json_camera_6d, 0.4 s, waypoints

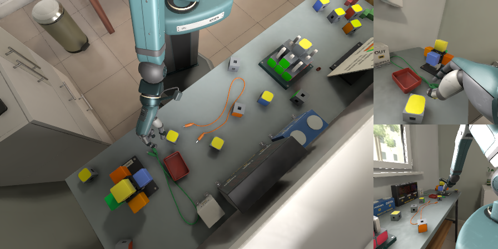R -99 57 580, 30 64 71, -64 68 -34, 12, tips 15 28 125, 15 66 126, 6 44 74. Camera 639, -2 -26 -97
{"arm": {"position": [-0.099, 0.057, 0.580], "rotation": [0.705, 0.356, -0.613, -0.644, 0.683, -0.344], "gripper": 0.012, "thumb": [0.015, 0.028, 0.125], "index": [0.015, 0.066, 0.126], "middle": [0.006, 0.044, 0.074]}}

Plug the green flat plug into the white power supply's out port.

{"arm": {"position": [-0.147, 0.081, 0.576], "rotation": [0.505, 0.394, -0.768, -0.798, 0.551, -0.242], "gripper": 0.008, "thumb": [0.015, 0.031, 0.124], "index": [0.015, 0.063, 0.126], "middle": [0.006, 0.044, 0.073]}}
